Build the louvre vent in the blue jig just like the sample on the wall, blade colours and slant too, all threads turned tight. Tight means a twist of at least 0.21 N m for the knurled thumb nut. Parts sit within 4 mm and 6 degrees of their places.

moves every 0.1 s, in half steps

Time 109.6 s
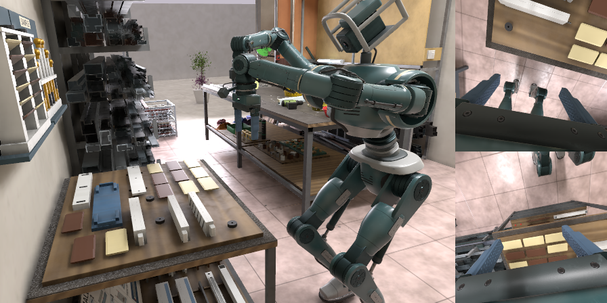C518 R510552595500600501537501407110e555491655 L511565509500600500463500593110e572528468

hold
B500499502
B501496506
B501492512
B502488519
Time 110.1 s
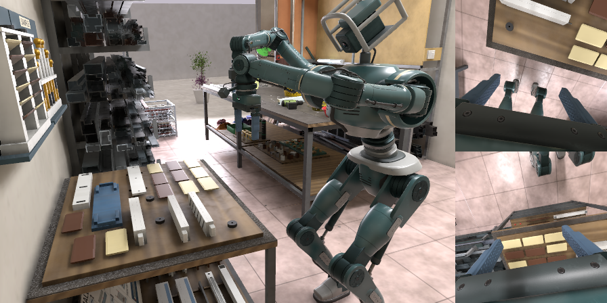C518 R509552594500600501539501408110e553491655 L511565508500600500461500592110e572528469

B503485526
B504481532
B504478538
B505474543
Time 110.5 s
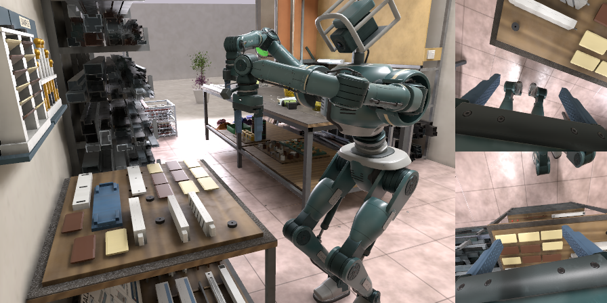C518 R503552590500600501547501412110e541491654 L512565504500600500453500588110e577528470

B505471548
B506469552
B507467557
B508465560
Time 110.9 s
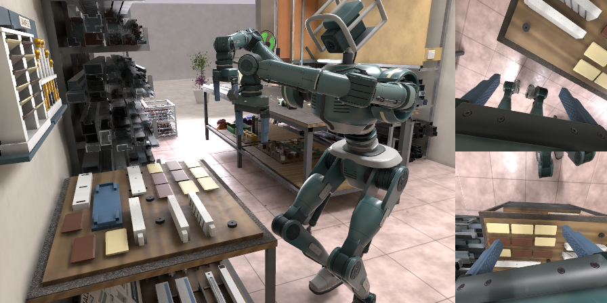C518 R493552581500600501559501420110e521491651 L515565499500600500441500581110e584528474

B508462563
B508461564
B508461566
B509460567
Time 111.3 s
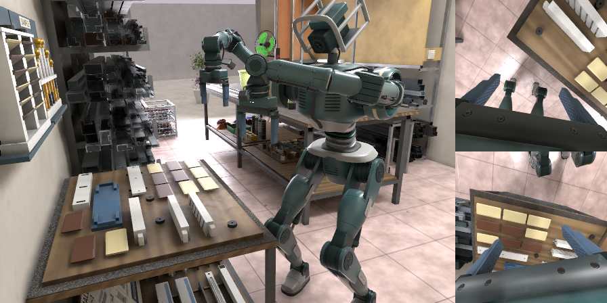C518 R482552569500600501573501432110e497491642 L519565492500600500427500568110e592528481

B509460568
B509460568
B508461566
B508462564
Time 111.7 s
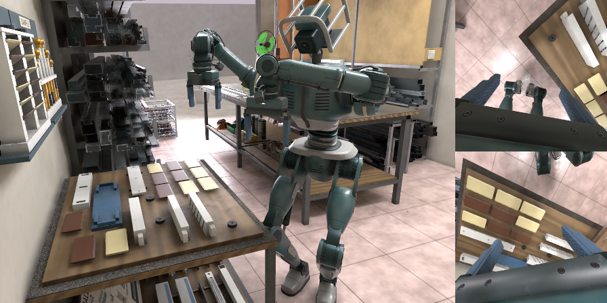C518 R474552554500600501585501448110e474491629 L526565486500600500415500553110e598528489

B508463562
B508465559
B507467555
B506470551
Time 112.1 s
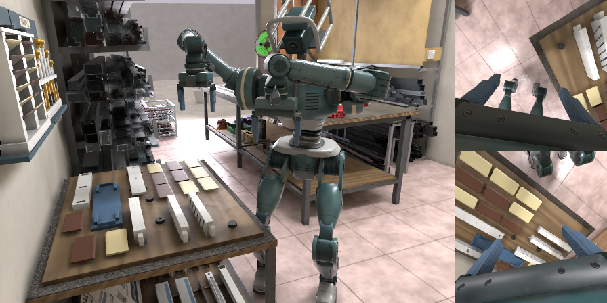C518 R469552540500600501593501463110e456491614 L532565481500600500407500537110e603528497

B505472547
B505475542
B504478537
B503482531
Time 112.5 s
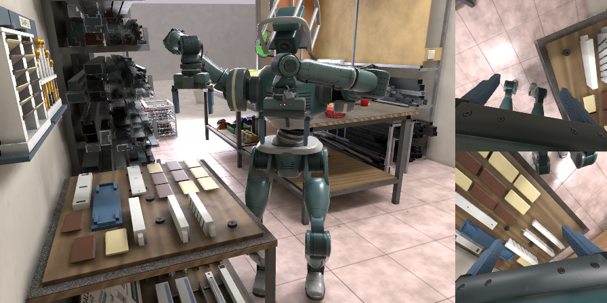C518 R467552529500600501597501475110e445491601 L537565479500600500403500525110e605528504

B502486524
B502489518
B502493512
hold
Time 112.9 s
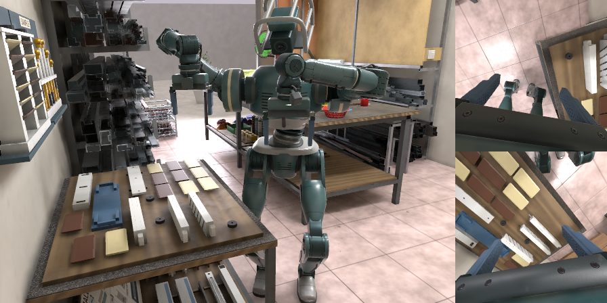C518 R467552524500600501598501481110e441491594 L539565478500600500402500520110e606528507

hold
hold
hold
hold
hold
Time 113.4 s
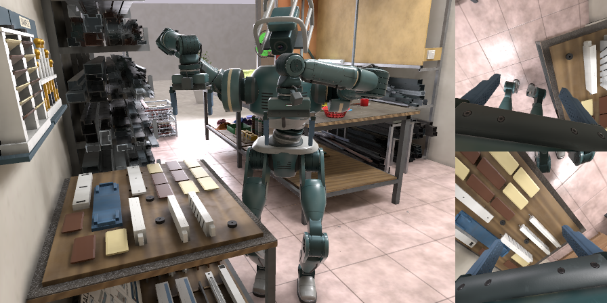C518 R467552524500600501598501481110e441491594 L539565478500600500402500519110e606528507

hold
R500508500e500508500 L500508500e500508500
R500522500e500522500 L500522500e500522500
R500538500e500536500 L500538500e500536500
R500550500e498544498 L500550500e502546500
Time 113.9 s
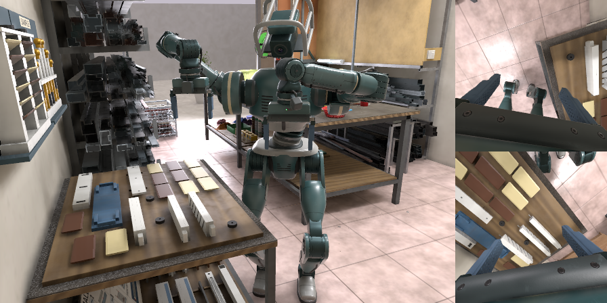C518 R467556524500600501598501481110e441495594 L539569478500600500402500519110e606532507

R500552500e498546498 L500552500e502548500
R500548500e500544500 L500548500e502546500
R500546500e500544500 L500546500e500546500
R500542500e500544500 L500542500e500542500
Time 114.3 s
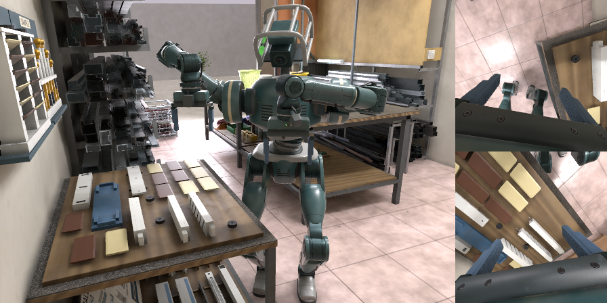C518 R467567524500600501598501481110e441504594 L539580478500600500402500519110e606542506

R500542500e500544500 L500542500e500542500
R500544500e500544500 L500542500e500544500
R500540500e500542500 L500540500e500544500
R500530500e502538502 L500530500e498536500
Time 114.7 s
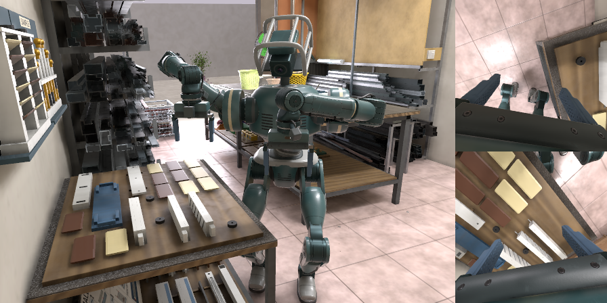C518 R467576524500600501598501481110e440513594 L539589478500600500402500519110e606551506

R500514500e502524502 L500514500e498520502
hold
hold
L500502500
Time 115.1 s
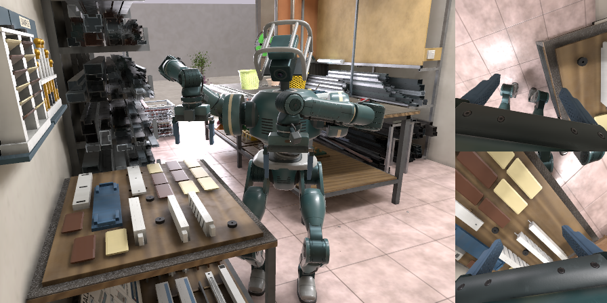C518 R467577524500600501598501481110e441516594 L539590478500600500402500519110e606554507

hold
hold
B500503500
B499508500
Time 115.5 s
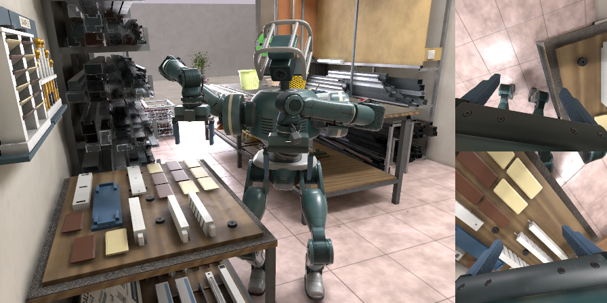C518 R467577524500600501598500481110e441516594 L539591478500600500402500519110e607554507

B498515500
B497522500
B497527500
B497531499
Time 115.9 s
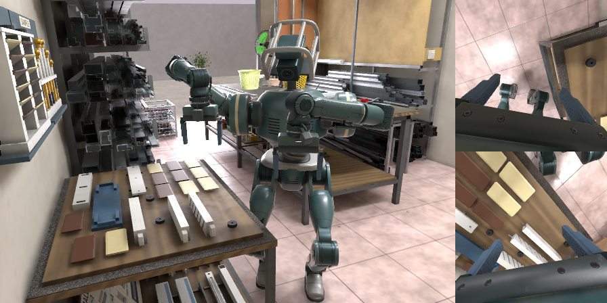C518 R475577523500600501598501481110e449517593 L548591477500600500402500519110e615554506

B496534499
B496536500
B496536500
B496535500
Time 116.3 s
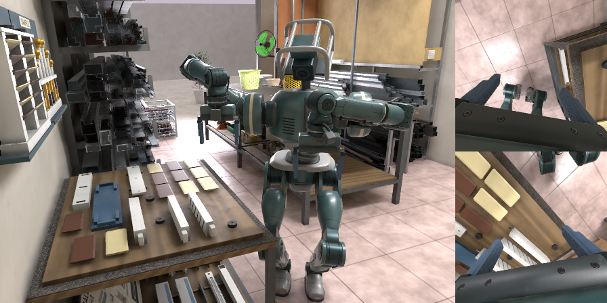C518 R490577522500600501598501481110e464517592 L562591476500600500402500520110e629554505

B496533500
B496530500
B497526500
B498521500
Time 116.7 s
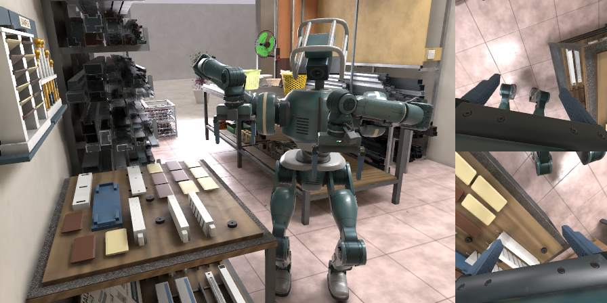C518 R503577521499600501598501481110e477516591 L575591475500600500402500520110e642554504

B499515500
B499508499
hold
hold
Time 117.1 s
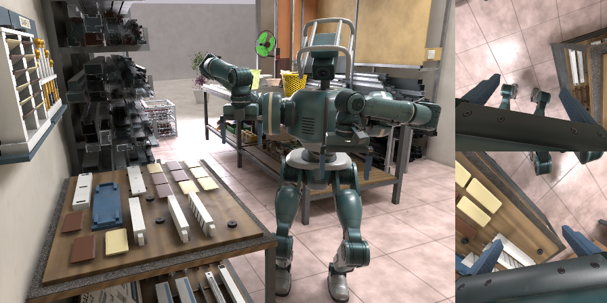C518 R507577521499600501598501480110e481516591 L579591475500600500402500520110e646554503

hold
hold
hold
R502502500500502498500
R512506502496510486500
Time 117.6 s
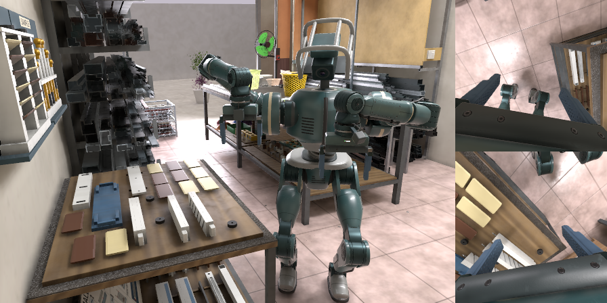C518 R507578521501600500598499479110e481517591 L579591475500600500402500520110e646554503

R533512503491526467500e476524528
R555514502488544443500e466538543
R575506499489558423500e457554553
R586490495495564412500e452570556
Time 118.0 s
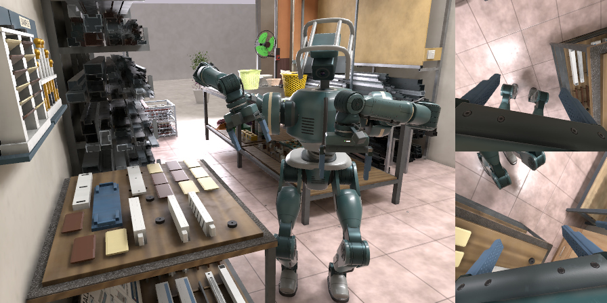C518 R519580521541590486576458450110e474524599 L579590475500600500402500520110e646554503

R584472492503564409500e457576549
R569462488508558414500e466574541
R549460489510544430500e474562530
R527472492507526454500e484540516
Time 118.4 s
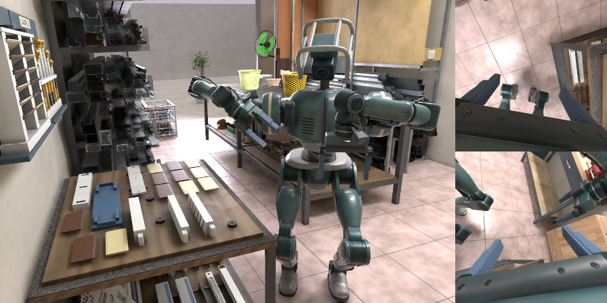C518 R532572519574559468521434428110e467538608 L579590475500600500402500520110e646554503

R512488496503510479500
hold
hold
hold
B500497500
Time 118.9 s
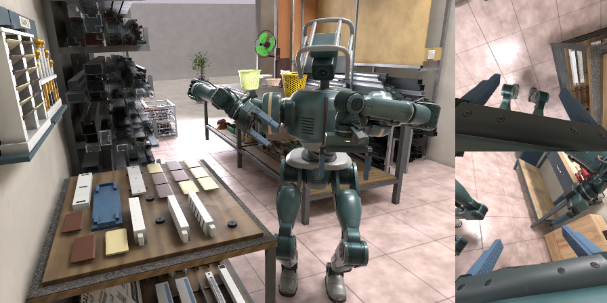C518 R533572519576555466516433427110e466541608 L579591475500600500402500520110e646554503

B501491500
B503484500
B504478500
B504473500
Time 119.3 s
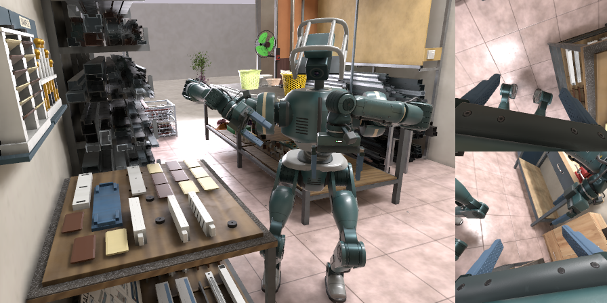C518 R526572519576555466516433427110e460541609 L572591475500600500402500520110e640554503

B504468500
B505465500
B506464500
B506465500
